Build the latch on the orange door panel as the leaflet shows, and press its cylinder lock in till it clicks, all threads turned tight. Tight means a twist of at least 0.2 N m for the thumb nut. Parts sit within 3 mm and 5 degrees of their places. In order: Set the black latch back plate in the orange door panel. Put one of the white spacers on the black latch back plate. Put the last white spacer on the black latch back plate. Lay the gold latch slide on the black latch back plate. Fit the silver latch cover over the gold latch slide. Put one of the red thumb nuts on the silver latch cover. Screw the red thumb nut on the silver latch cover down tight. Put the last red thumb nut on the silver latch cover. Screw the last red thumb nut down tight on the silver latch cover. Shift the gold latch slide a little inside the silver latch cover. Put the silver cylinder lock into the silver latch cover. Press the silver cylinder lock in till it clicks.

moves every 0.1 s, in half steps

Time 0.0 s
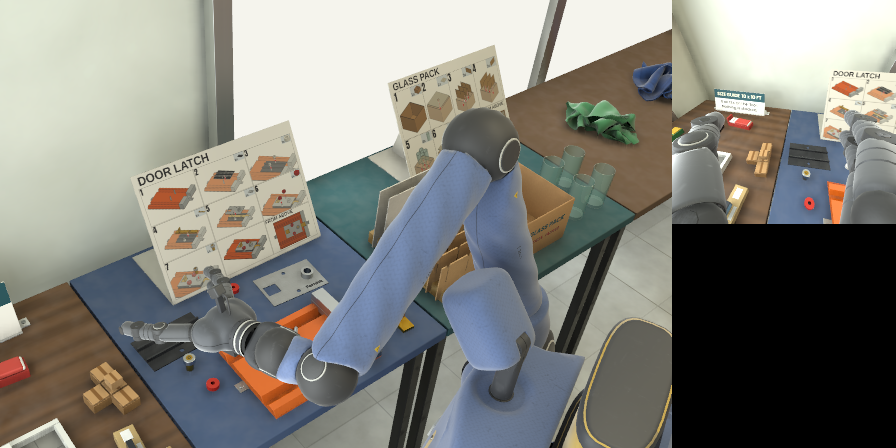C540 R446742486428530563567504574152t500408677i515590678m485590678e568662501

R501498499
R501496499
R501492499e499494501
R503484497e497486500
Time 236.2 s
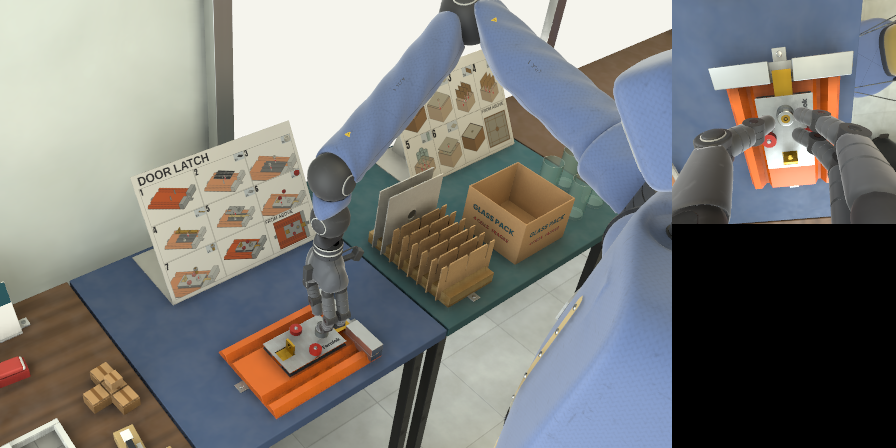C540 R512793533500600499548499412023t500477677i515522678m485522678e577652600

R503498494t500505500i500495500m500494500
hold
R503498494t500505500i500495500m500494500
Rt500505500i500494500m500494500
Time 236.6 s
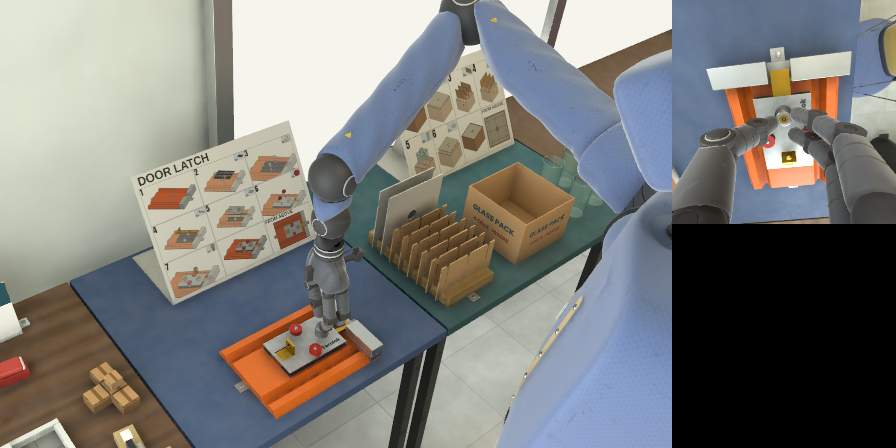C540 R512794532500600499548499412012t500482677i515517678m485516678e577652600

R500500497t500505500i500495500m500494500
Rt500505500i500494500m500494500
Rt500505500i500494500m500494500
Rt500505500i500494500m500495500
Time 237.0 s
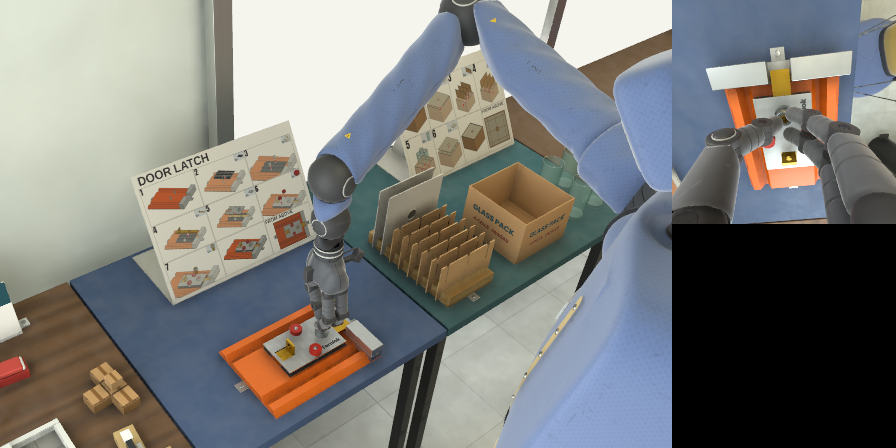C540 R512794532500600499548499412000t500488677i515510678m485509679e577652600

Rt500503499i500497499m500496499
Rt500513494i500490495m500489495
R501500499t500524487i500482491m500481490
Rt500529482i500477488m500476487
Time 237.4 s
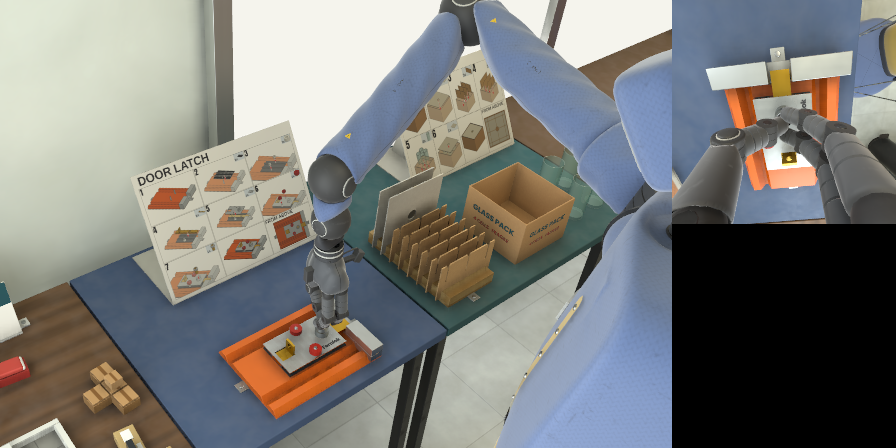C540 R512794533500600499548499412000t500495674i515504676m485504676e577652600

Rt500522487i500482491m500481490
Rt500515491i500488494m500487493
Rt500510494i500493496m500492496
Rt500504498i500497499m500496499
Rt500498500i500502501m500501500
R501500496t500496501i500503502m500503501
R501504496i500503501
R500506497
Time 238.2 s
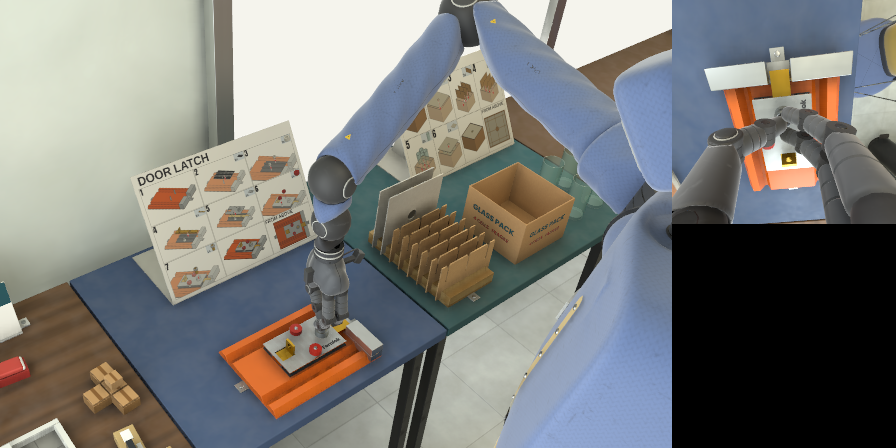C540 R512795532500600499548499412000t500492675i515506677m485506677e577653600

R500504497i500501500
R500504497t500511495i500491496m500492496
R500506497t500522487i500482491m500482491
R501508499t500528483i500478488m500477488
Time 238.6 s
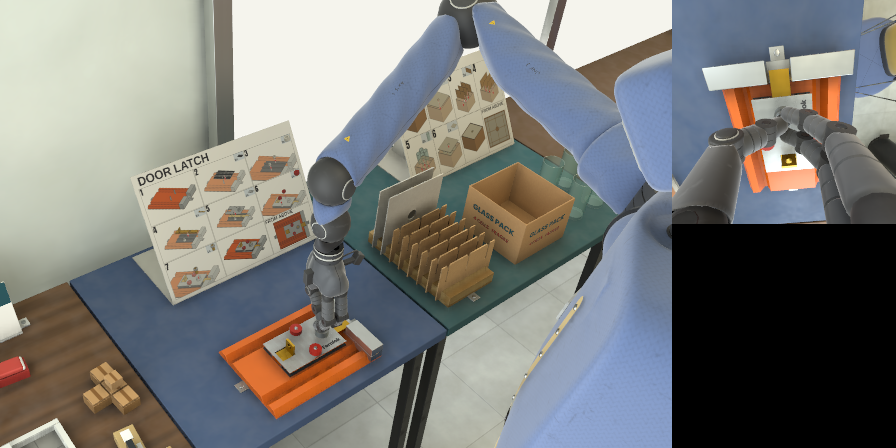C540 R512796532500600499548499412000t500495673i515504676m485504676e576654600

R501510499
R500510500t500524485
R500512500
R500514500t500524486i500480490e494506497
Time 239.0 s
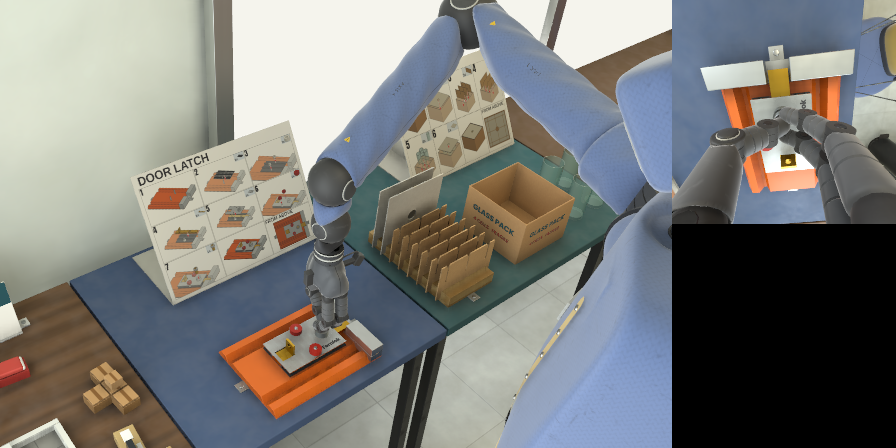C540 R512796532500600499548499412000t500496673i515504675m485503675e576654600

R500516500e494508497
R500518500
R500520500
R500522500
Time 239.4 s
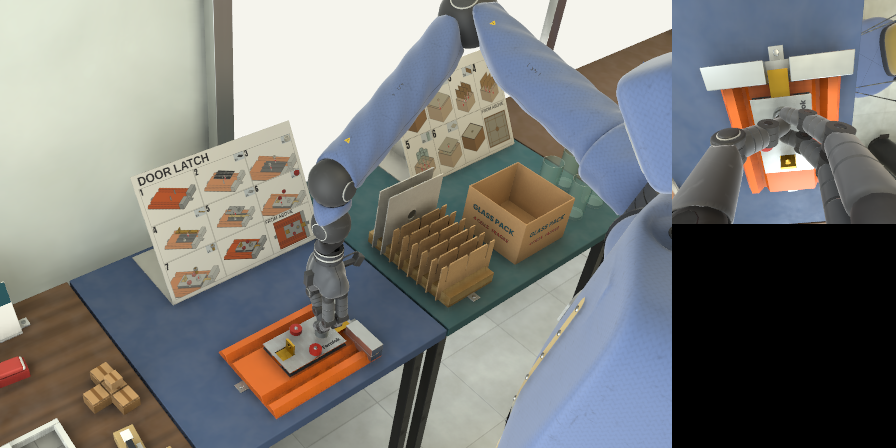C540 R512796532500600499548499412000t500497673i515504675m485503675e576654599

hold
R500524500
R500526500
R499498499
R500498500
Rt500524485
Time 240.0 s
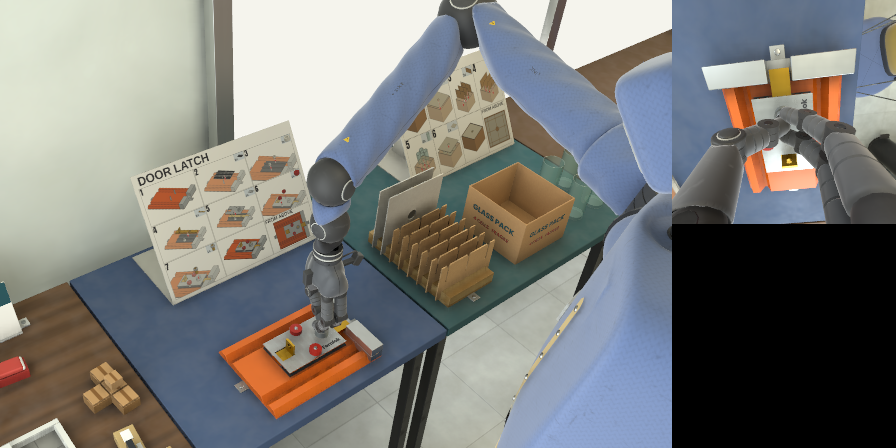C540 R512796532500600499548499412000t500497673i515504676m485503676e576654599

Rm500479489
hold
hold
R501490499
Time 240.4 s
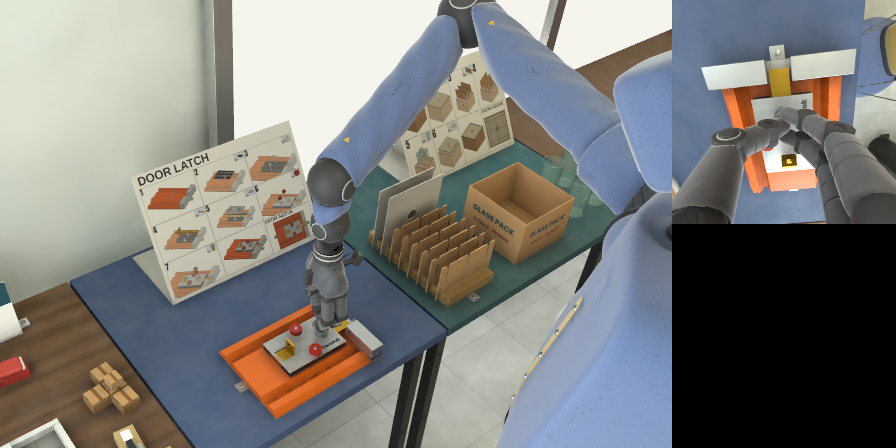C540 R512796532500600499548499412000t500497673i515503676m485503676e576654599

R501480499t500519489i500484492m500483492
R501482499t500514492i500488494m500487494
Rt500509495i500493497m500492496
Rt500503498i500497499m500496499
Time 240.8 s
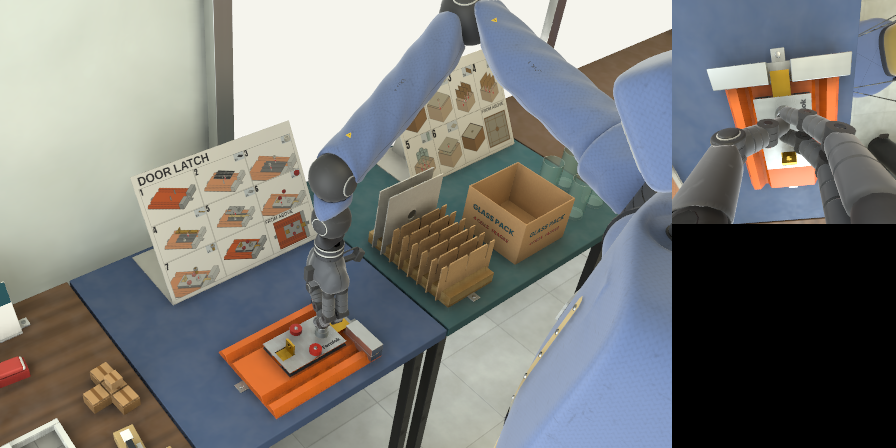C540 R512793533500600499548499412000t500496674i515504676m485504676e577652600

Rt500498501i500502501m500501501
R500494497t500495501i500504501m500504501
R501478496t500486502i500513502m500513502
R500460494501500501500t500470503i500524503m500524503
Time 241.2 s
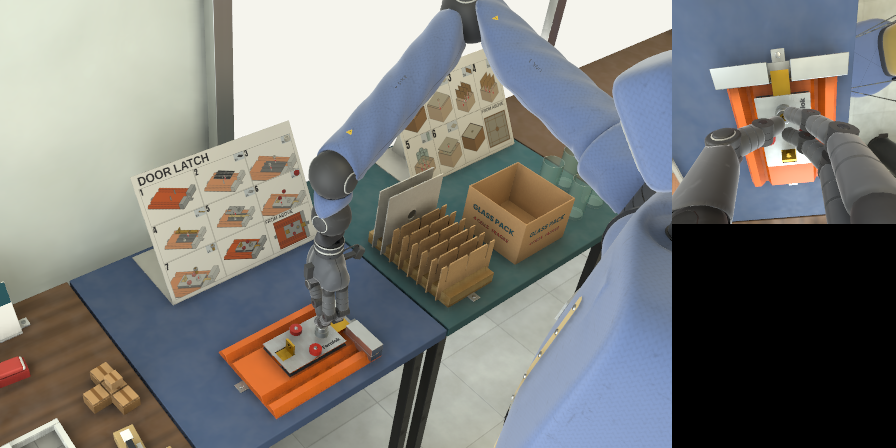C540 R512790532499600499548499412004t500486675i515512678m485512678e577651600

R500448492503500508500t500464501i500537501m500537501e518466501
R498440487507500518500t500471500i500530500
R496426484510500527500i500519499m500520499
R496420482512500528500t500494500m500509499
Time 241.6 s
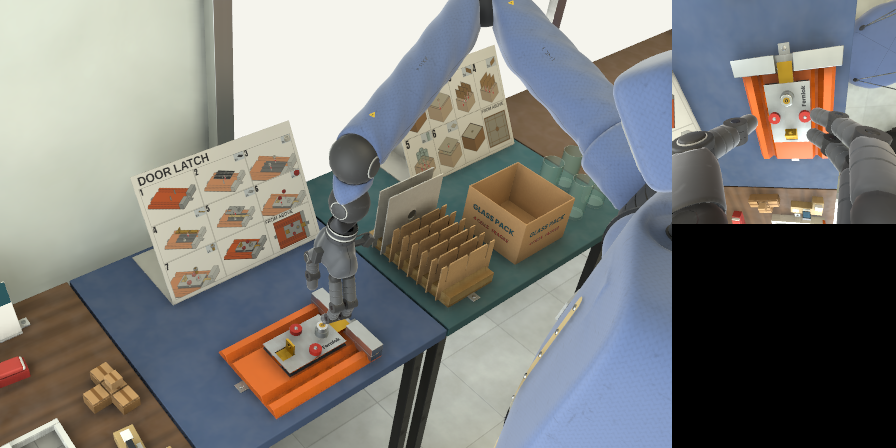C540 R511776530484599505547512412070t500452676i515545679m485545679e583642600

R494420480510500527500m500503499e531456503
R493428479509500523500e523462500
R491442483506500517500t500501500e518470498
R494458486504498510500i500499499e514478500
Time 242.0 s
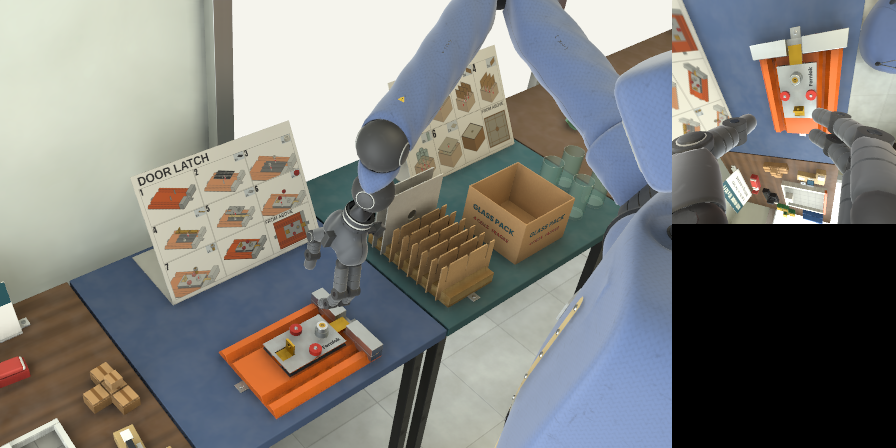C540 R510762527469595510544524413072t500452677i515546679m485546678e587633599

R497476492503500506500e510490501
R499490496e507500504
R500496497500500500500e509504506
R501496496
